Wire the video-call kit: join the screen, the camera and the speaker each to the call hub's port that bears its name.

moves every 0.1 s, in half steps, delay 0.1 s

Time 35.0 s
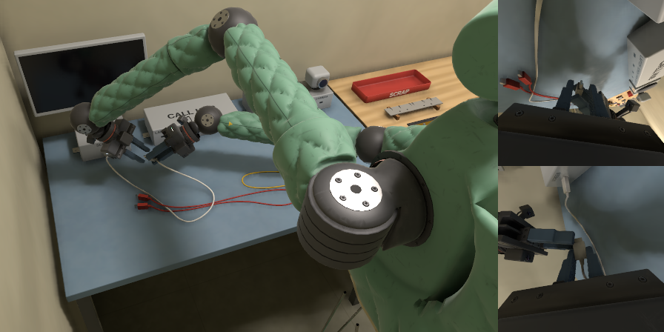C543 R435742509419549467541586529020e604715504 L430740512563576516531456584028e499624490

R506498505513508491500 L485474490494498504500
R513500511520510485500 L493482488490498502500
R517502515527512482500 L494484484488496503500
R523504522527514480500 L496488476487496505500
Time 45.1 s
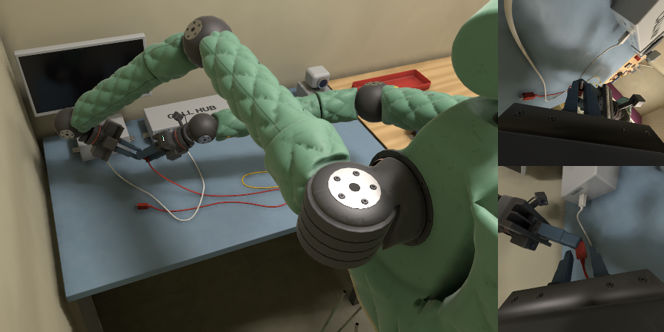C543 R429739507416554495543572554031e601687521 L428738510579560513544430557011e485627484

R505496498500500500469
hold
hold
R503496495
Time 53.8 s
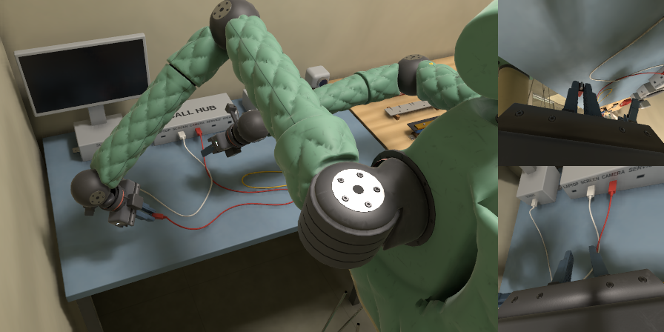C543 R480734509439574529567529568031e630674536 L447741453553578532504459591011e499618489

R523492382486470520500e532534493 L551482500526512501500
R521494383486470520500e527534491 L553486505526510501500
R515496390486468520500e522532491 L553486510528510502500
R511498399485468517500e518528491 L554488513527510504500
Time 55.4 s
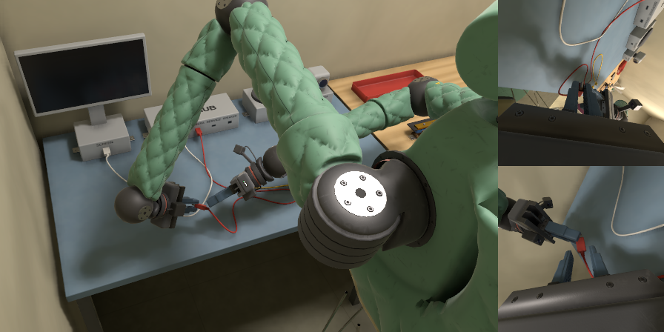C543 R483734459417547470507562578031e639689532 L474735459558559556523423559011e502610489

R473514487502496501500
R485510490
R496502494
hold
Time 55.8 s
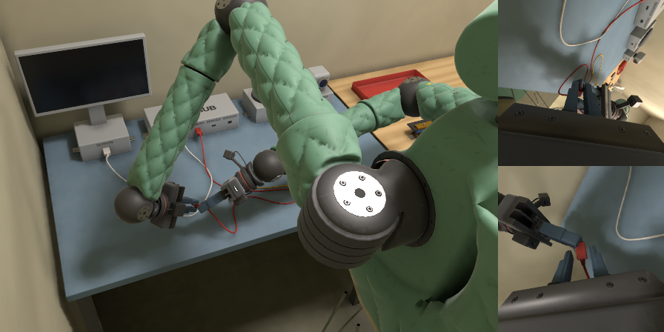C543 R477737457418547468505562578031e633689531 L474736459558559555523423559011e502610489

hold
R503498499500500500469
hold
hold
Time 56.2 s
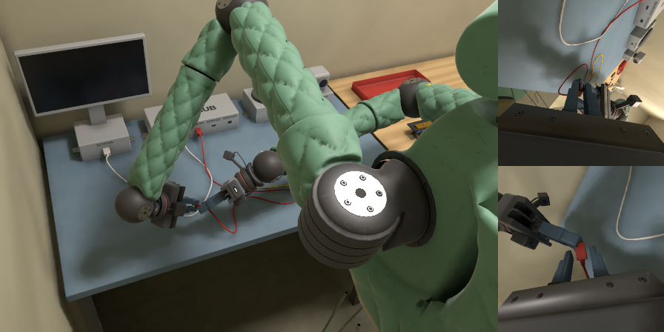C543 R477737457418547468505562578031e633689531 L474735459558560555523423559011e502610489

hold
hold
hold
L503498499500500500517
hold
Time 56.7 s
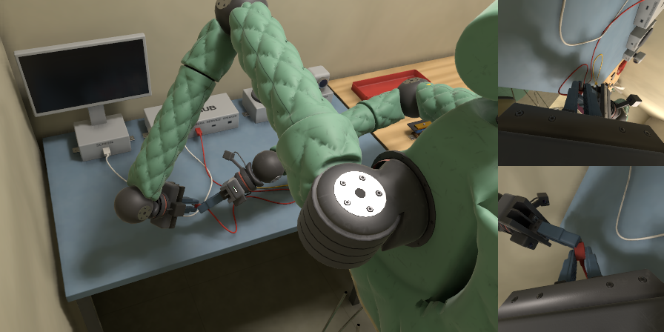C543 R477737457418547468505562578017e633689531 L474735459558559555523423559011e502610489

hold
hold
L497486488
L488468470
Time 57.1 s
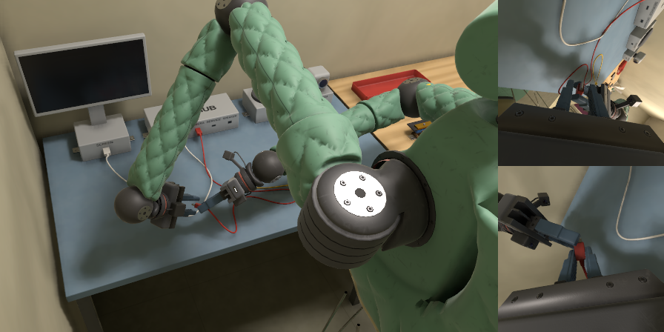C543 R477737457418547468505562578017e632689531 L474736459558559555522423559028e502610489

R502498501504502497500 L482462454501502503500
R500498504510506494500 L482468449502504505500
R493498519515510492500 L483480443503510512500
R484500537519514489500e474480503 L480488431504516520500
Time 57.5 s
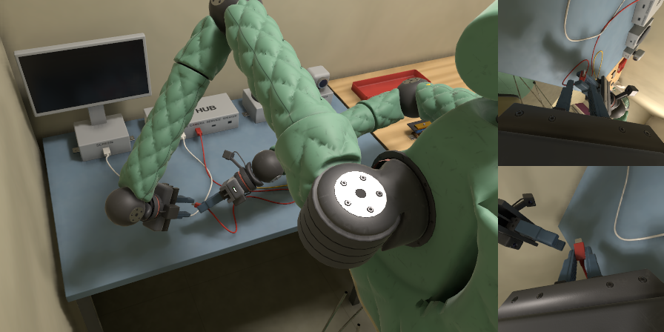C543 R477738458418550471508559580017e632689531 L471730451558560555525423558028e498608488

R475500557522516486500 L475492417506520525500
R467498573523516484500 L473494407505522527500
R463496582523516484500e453448511 L473496398505524527500
R459496585522516486500e449444509 L474496397505522527500
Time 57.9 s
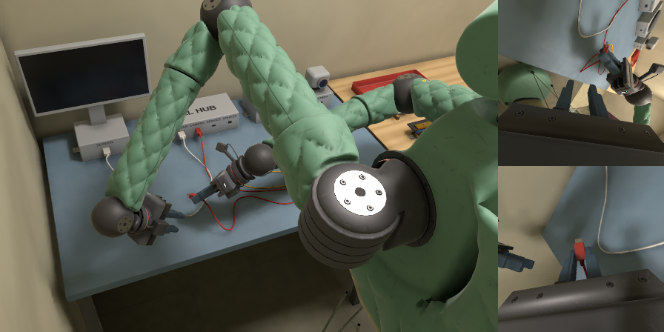C543 R472738469421560487521546586017e626685531 L465728435554568550544427551028e493612486

R462494584521516488500e451448505 L472498400506522525500
R461494586519514487500 L473500398505522527500
R463496586520516485500 L474502401507522528500
R464496580522516486500e444460493 L477502409507522528500
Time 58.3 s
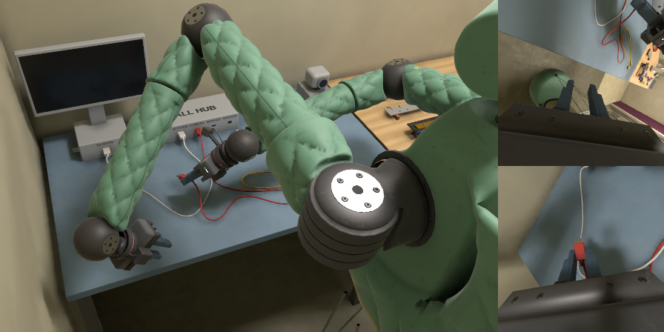C543 R463738487427568505534530589017e616674533 L459728414548576544565435539028e483620482

R468494576525516485500 L481502420505524527500
R473494565523516484500 L484500437505524527500
R483494549520516485500 L490500455506520525500
R493496528519514489500 L493500472505516522500
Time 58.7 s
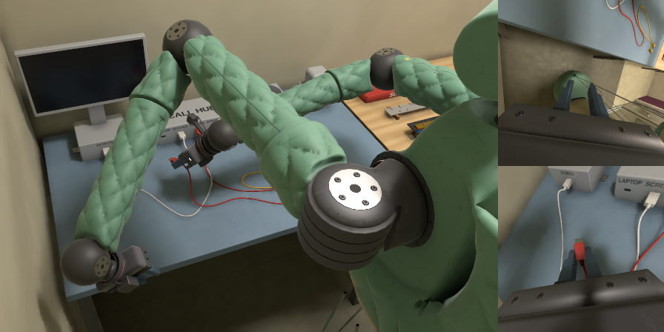C543 R455738503437574524547511588017e606666531 L454729397540582541582448524028e474627478

R501496512512508493500 L497498488502512514500
hold
hold
hold
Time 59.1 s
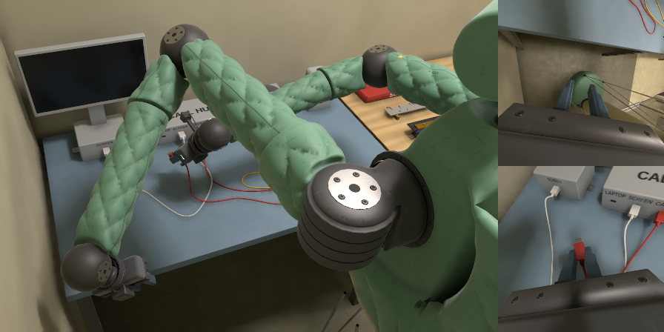C543 R454738508443575535553500585017e601664530 L453729393534585539589457516028e473629477

R501496498502500501500 L503498499
hold
hold
B500499497
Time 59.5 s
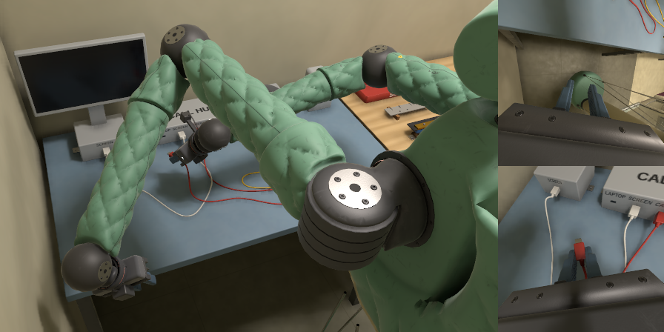C543 R454738508443574536553500585017e600664530 L453730394534585539589457516028e473629477

B501497488
B502493474
B503489461
B504485450
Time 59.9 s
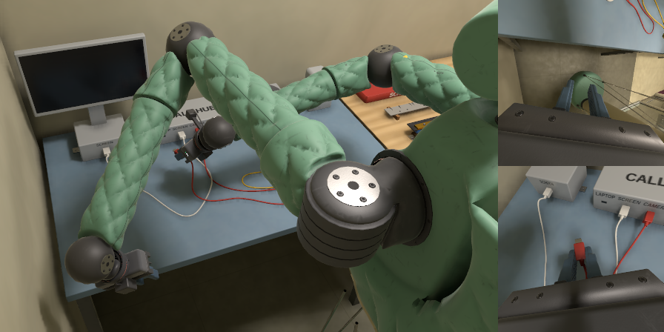C543 R460738514445574538556499583017e608664531 L454730400536585538589457512028e479629484

B504482438
B505479430
B505478425
B505477423
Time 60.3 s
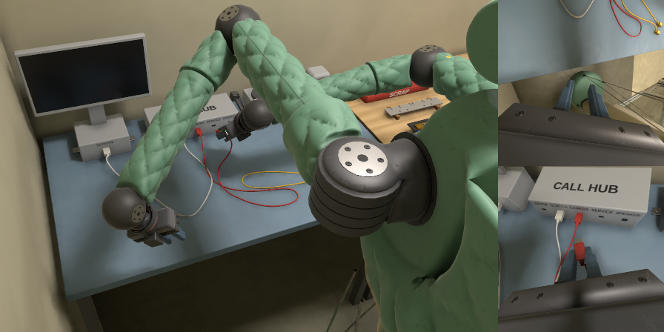C543 R493738542452574546569500572017e641664533 L468730430542585531590457497028e506629508

B505478424
B505478424
B505479429
B504482440
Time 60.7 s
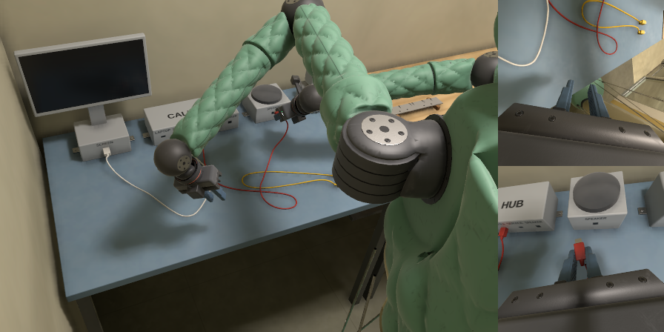C543 R542738568463574556584500555017e684664526 L493730465548585521587457477028e547629532

B503485448
B503489460
B502492474
B501496489
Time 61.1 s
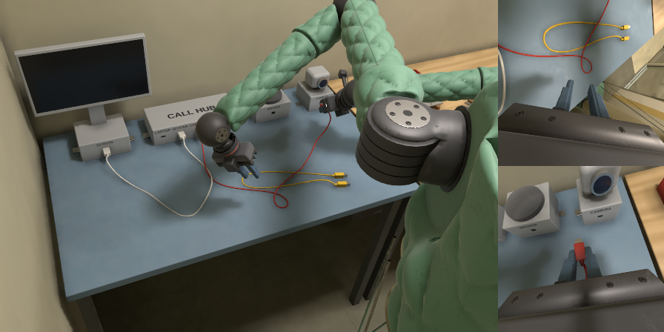C543 R579737579472574561591500542017e712664517 L515729485550585514583457464028e577629544

R499498497
hold
hold
hold
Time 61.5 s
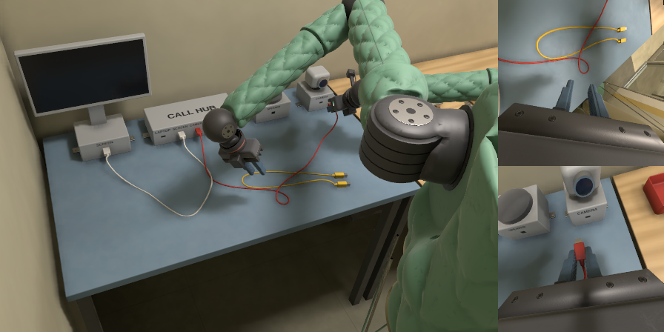C543 R583738580474574562592500540017e716664515 L517730487551585513582457462028e581629545

R511514514 L485492490500508500500 B500500500
R514536536 L459492480498516499500
R508554557 L427492472496518500500
R502558570502502501500e457532497 L408492465496520500500
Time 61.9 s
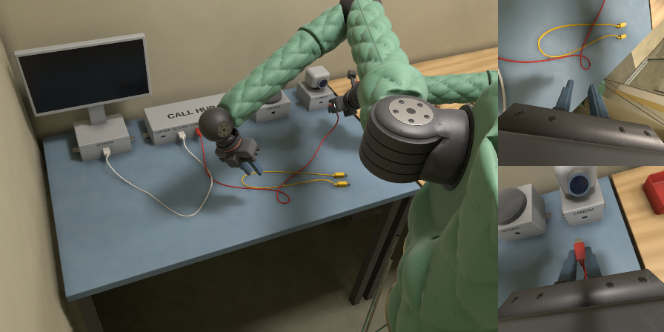C543 R585742584474574562592500540017e716666514 L514729486552585509580456458028e579631545

R495552566 L415492468498520499500
R492532554 L441492474498518499500
R495514529 L472490484
R505500509 L495492493499504502500
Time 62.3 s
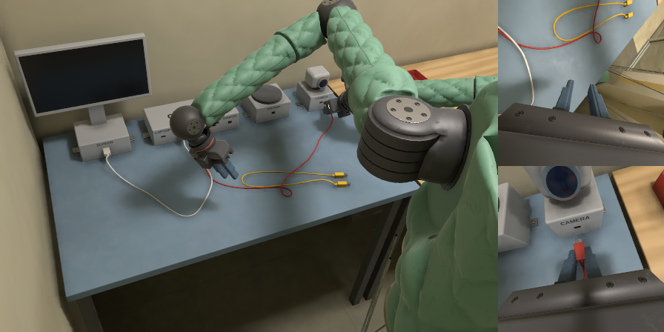C543 R583753598474574562592500539017e708671514 L497728480553585500573455449028e565637544

hold
R502496496
hold
hold
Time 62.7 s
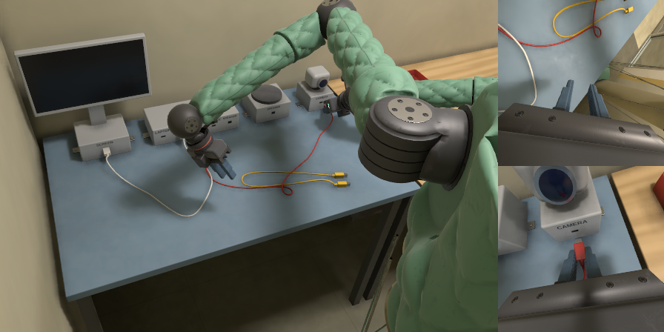C543 R584753599474574562592500539017e708672514 L496727480552585499572455447028e565638544

R498498499 L499500497
R498498499 L499500497
hold
hold
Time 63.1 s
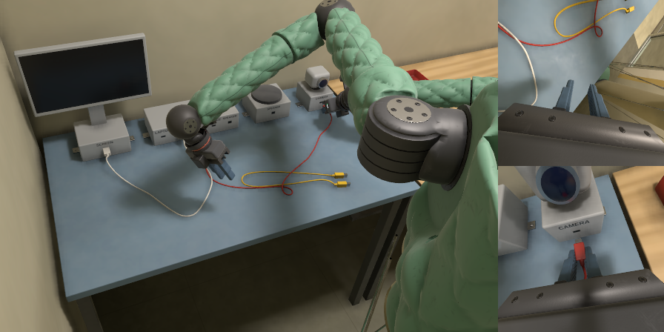C543 R583754599474574562592500539017e707672514 L495728480552585499572455448028e565638544

R499496506
R495496515
R493496519
R496496513
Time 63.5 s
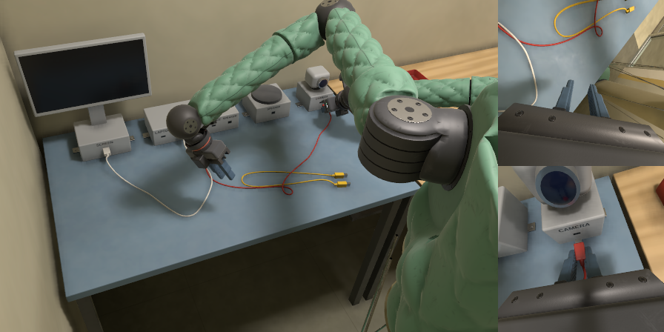C543 R582753601474574562592500539017e705672514 L495728480552585499572455447028e565638544

R497496510
R498496508
R497494505
hold
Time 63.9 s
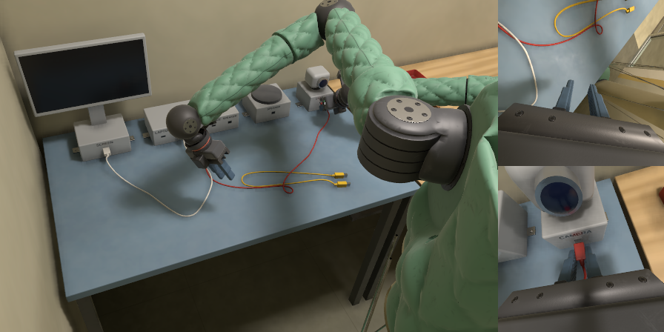C543 R581754604474574562592500539017e703672514 L495728480552585499572455447028e565638544

R500494504
hold
R500494504
R497496510
R494496517
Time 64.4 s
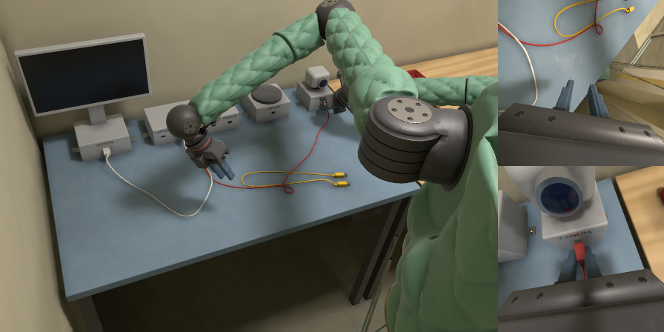C543 R581754604474574562592500539017e703672514 L495728480552585499572455447028e565638544

R492496521
R493496523e466498501
R496496518e473500500
R497496516504500502500
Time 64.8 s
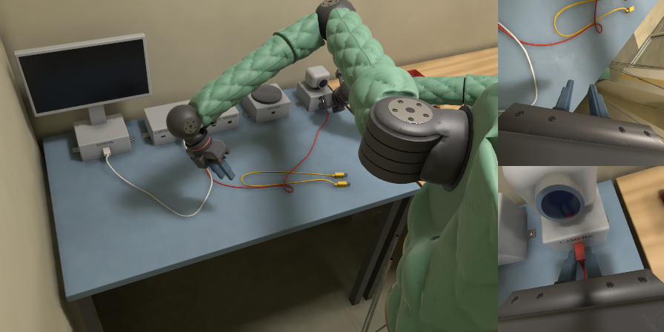C543 R581754605474575561592500539017e700671515 L495728479552585499572455447028e565638544

R501496507
R504496495
R505496494
hold
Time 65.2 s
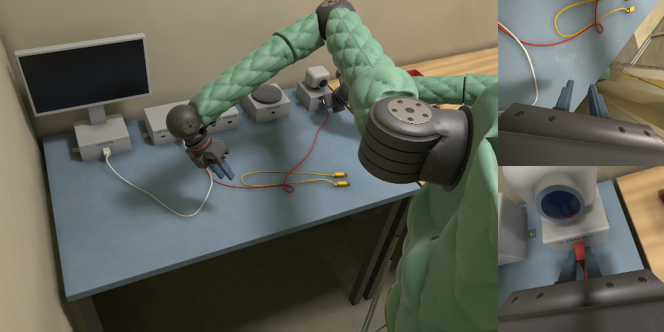C543 R581754605474574562592500539017e701671515 L495728480552585499572455448028e565638544

hold
R503496495500500500519
hold
hold
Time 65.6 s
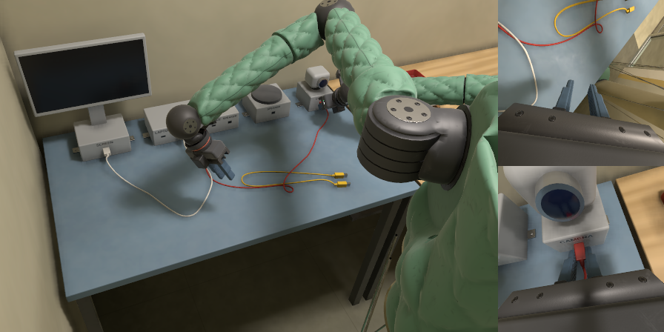C543 R581754605473574562592500539018e702671515 L495728480552585499572455448028e564638544

hold
R505482489
R509454476
R514438462499500502494
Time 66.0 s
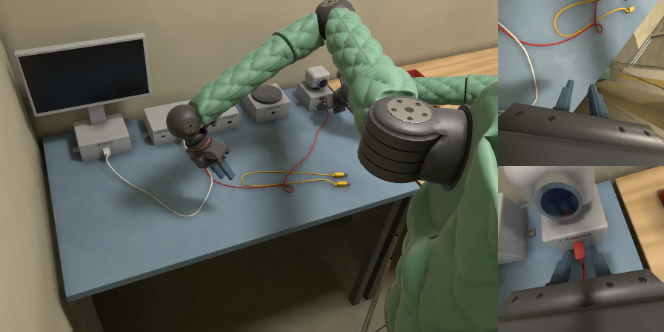C543 R581753604474574562592500539036e703671515 L495728480552585499572455447028e565638544

R514444451499502502500e527476504 L500494496
R513462451493508505500
R509478453485518508500
R508488455477526511500
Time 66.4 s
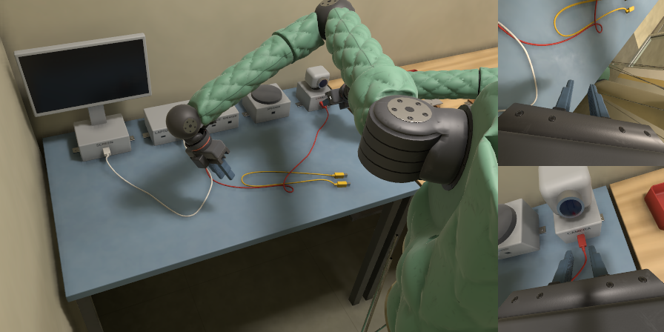C543 R584742596474574561593503537030e711666515 L495728479552585499572455447028e564638544

R506490450476530513500 L499496497
R508490446476528513500 L499494497
R508490442475528515500e505522494
R509490440476530513500 L502494496
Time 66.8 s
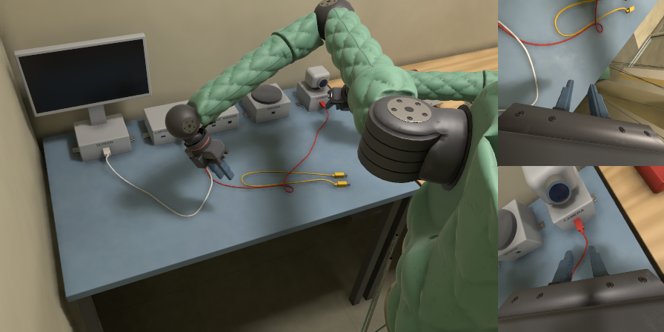C543 R585740586478582553597516516030e714669514 L495728480552585499572455448028e564638544

R506492436476530513500
R506494432476528513500 L499494497
R507496435478528514500
R507498435478528514500
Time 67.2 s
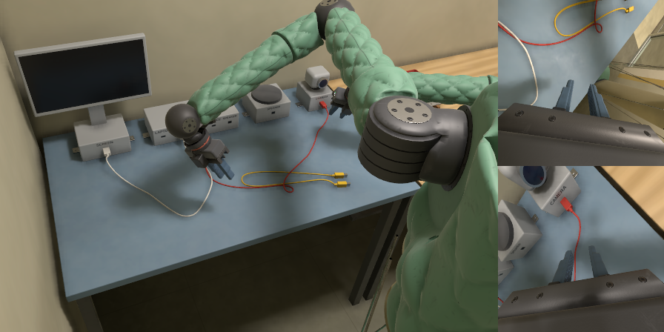C543 R586739573480588543596526491030e718674512 L495727479552585499572455447028e564638544

R507498430476528513500e510534485 L501496498
R507498430476528513500e507532486 L499494497
R505498429476530513500
R505500429475530515500
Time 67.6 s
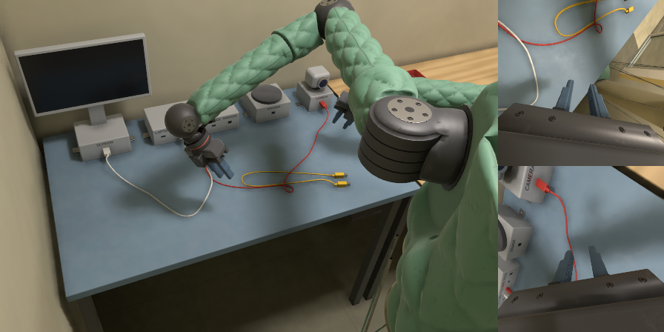C543 R588739559479592532589532467030e721681509 L494727479552585499572455447028e564637544

R503500433475528515500
R504502436476528513500 L502494496
R504504436476528513500 L500494496
R504504436476528513500 L499494497501498498500
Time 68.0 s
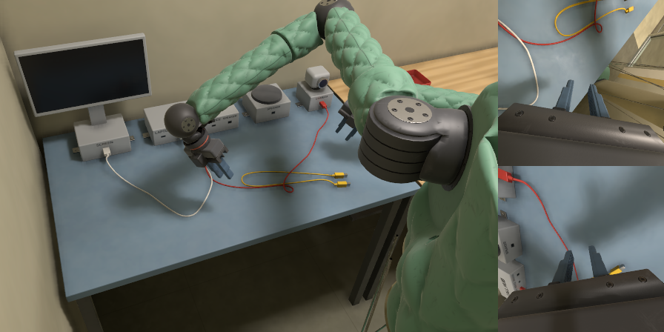C543 R588740545475595520576533444030e725690503 L494726479552585499572455447028e564637544

R503504439478528514500e509544473
R501504443476528513500 L499496497500500500500
R503506448476528513500
R503508448475528515500 L501494498
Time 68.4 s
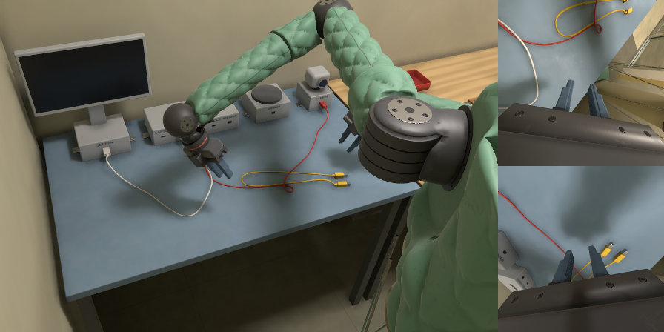C543 R589741533469594510559528424030e728700497 L494726479553585499572454448028e563637544

R502508454478528514500
R500508458476528513500 L500494496
R499508466476528513500
R499512471475530515500 L499496497
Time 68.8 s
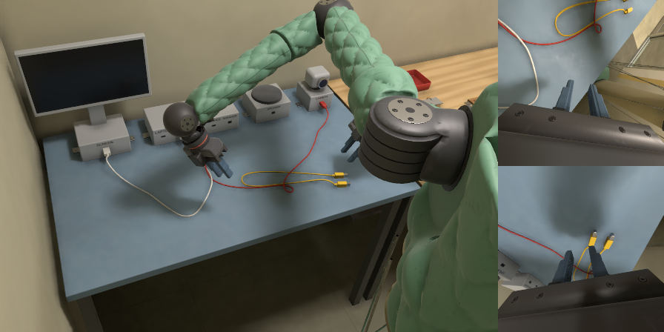C543 R589743523461592501540518410030e731710489 L494726479553585499572455448028e563637544

R500510478478528514500
R500510482481526513500
R499506488484522510500 L502496496500498500500e494480499
R501506494488514507500 Le491472500
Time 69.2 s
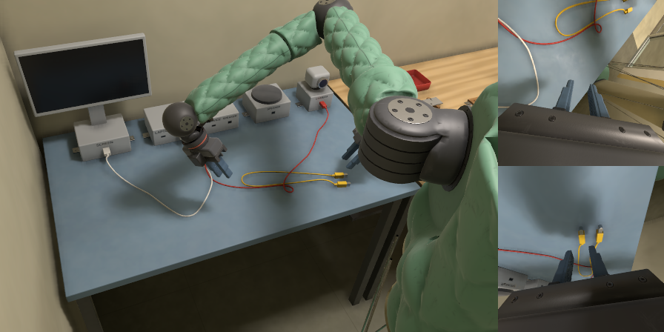C543 R588746518451587495518505402030e733720480 L494725479553585499572455448028e563637544

Re499502497
L501496498e506500501
R500492500e496488505 Le511504501
hold
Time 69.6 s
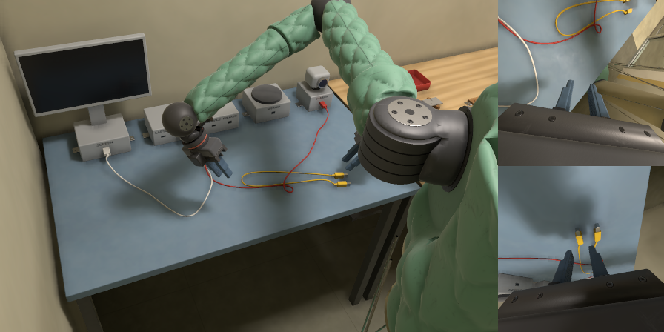C543 R588747518448585494512500401030e733722479 L493725479553585499573454449028e560632544

L501494498
hold
hold
hold
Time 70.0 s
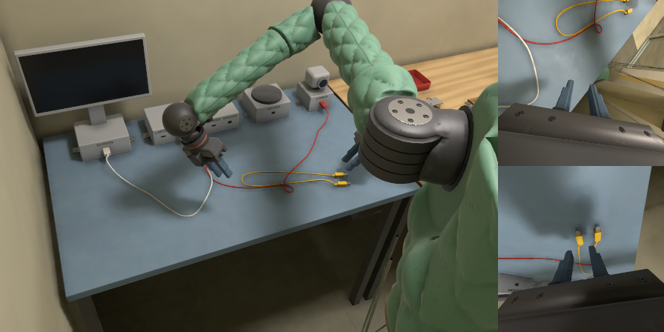C543 R588747518448585494512500401030e733722478 L493725479553585499573454448028e561633544

R504496497 L504494497
R505494498
L504494497
hold
hold
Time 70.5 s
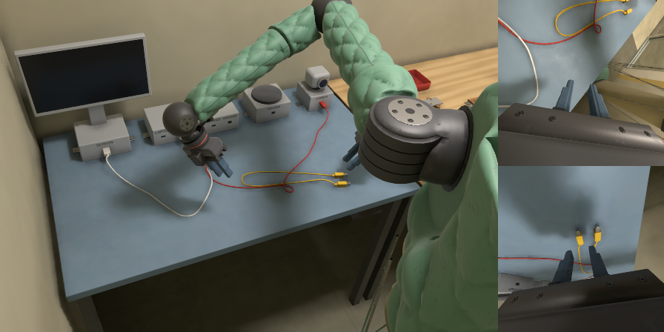C543 R589747518448585494512500401030e734722478 L494725479553585499573454449028e561633544

R499516497500502500500
R497534496500504500500
R497542496500506500500
R499538497500506500500
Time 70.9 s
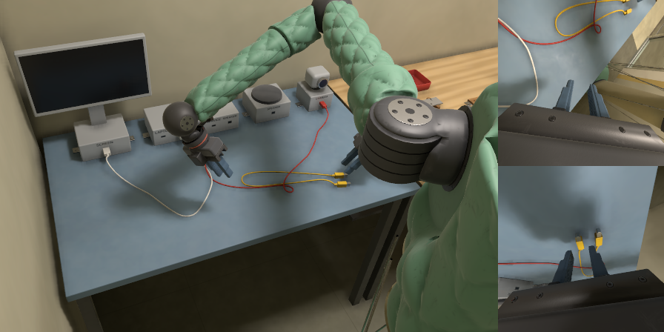C543 R588752518448585494510500401030e733724477 L494725479553585499573454449028e561633544

R499534497500506500500
R499524497
R501510498
hold
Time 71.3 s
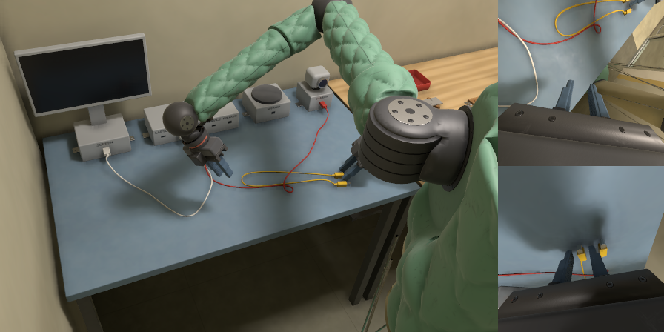C543 R588758518448585496507500400030e733727474 L494725479553585499573454449028e561633544

hold
R502498496500500500470
hold
hold
hold
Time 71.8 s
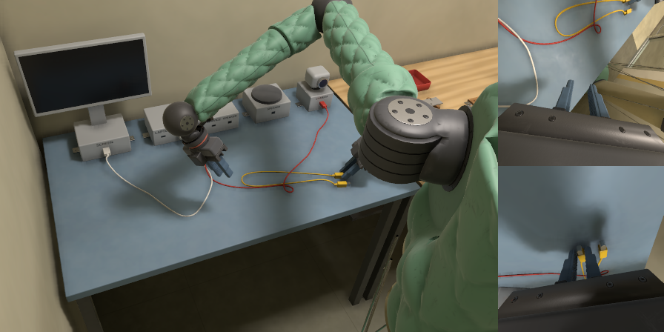C543 R588759518448585496507500400013e733727473 L494725479553585499573454449028e561633544

R496486498504500502500 L504498502
R487464498506498505500 L507498512499500497500
R471450500511492510500 L511496523497500496500
R452448499519486516500e476492517 L515496534497500496500
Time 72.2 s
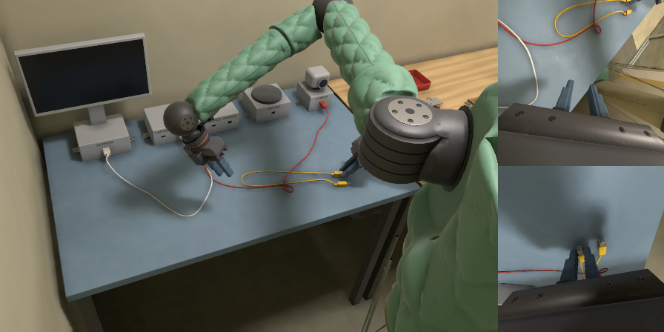C543 R587756518447585497507502400013e732727474 L494725480553585499572454449028e562632544

R432452498525482521500e466496515 L516498541499498497500
R418458496527482522500e454504513 L517500544499498497500
R405464494527482522500e441508512 L516500541499500497500
R396470494529482523500e432510512 L519502540499500497500
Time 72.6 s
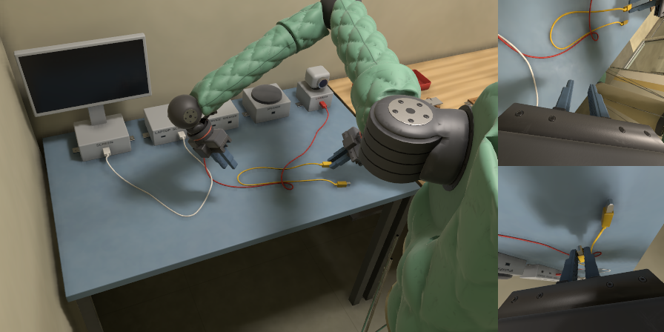C543 R573746518436577503518519403013e726726477 L497725489555583498572451450028e568630545

R391474496528482525500e427508509 L520502541499500497500
R389478495526482524500e423508507 L520502541
R388480493527482522500e419506508 L520500541499500497500
R393486493527482522500e423502507 L519502538499498497500
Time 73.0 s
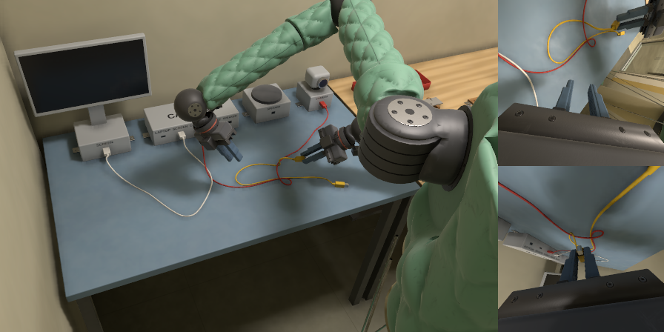C543 R550741517424564508526541412013e711728479 L501726498557582497571449450028e574629545

R397488493526482524500e429498508 L521506539499498497500
R409490492526482524500e438494510 L524508538
R422492491527482522500e447490512 L526510534499500497500
R440492496527482522500e463482518 L527512531497498496500
